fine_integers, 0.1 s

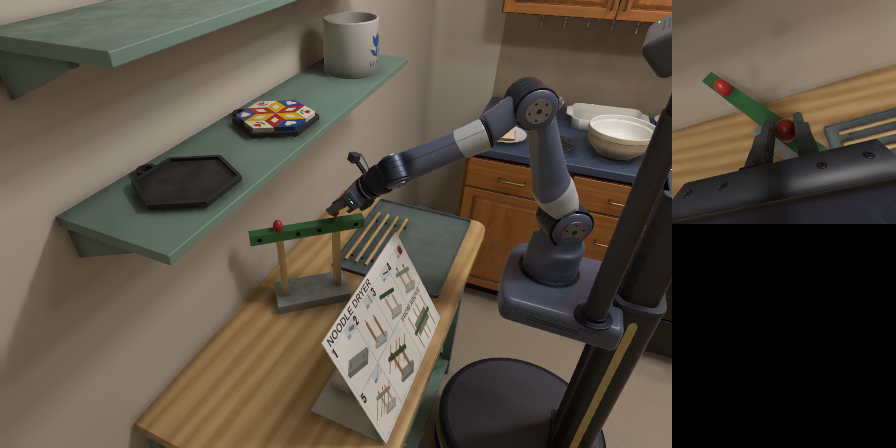R 629 224 1158, 74 -2 -67, -2 -100 0, 26. Base. Camera 142 1182 1865, 37 -73 -58, -90 -44 -2
62949,22362,115846,28600,-243,12762,2582,0,0,0

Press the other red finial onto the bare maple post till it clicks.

62842,22393,115865,28599,-243,12759,1534,1,8,1
